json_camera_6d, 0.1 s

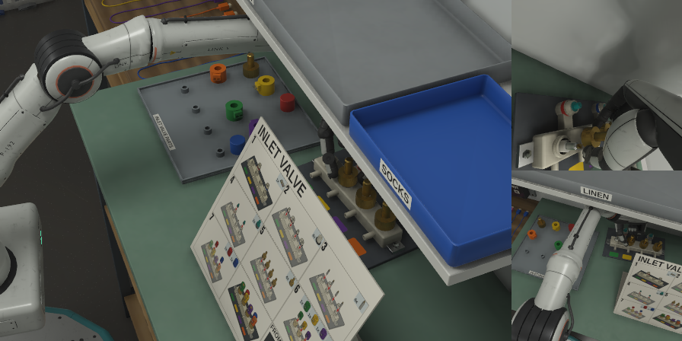R 180 1 1568, -7 95 29, 96 15 -23, 20, tips 20 37 176, 21 93 178, 9 64 89, -14 61 79, -31 60 72. Base. Camera 1130, -3 -74 -68
{"arm": {"position": [0.180, 0.001, 1.568], "rotation": [0.266, -0.261, 0.928, 0.961, 0.146, -0.234], "gripper": 0.020, "thumb": [0.020, 0.037, 0.176], "index": [0.021, 0.093, 0.178], "middle": [0.009, 0.064, 0.089], "ring": [-0.014, 0.061, 0.079], "little": [-0.031, 0.060, 0.072]}, "base": [0.000, 0.000, 0.000]}

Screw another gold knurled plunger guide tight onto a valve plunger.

{"arm": {"position": [0.179, 0.001, 1.567], "rotation": [0.003, -0.280, 0.960, 0.998, -0.053, -0.018], "gripper": 0.026, "thumb": [0.020, 0.033, 0.176], "index": [0.021, 0.097, 0.178], "middle": [0.009, 0.063, 0.090], "ring": [-0.015, 0.061, 0.080], "little": [-0.031, 0.060, 0.072]}, "base": [0.000, 0.000, 0.000]}
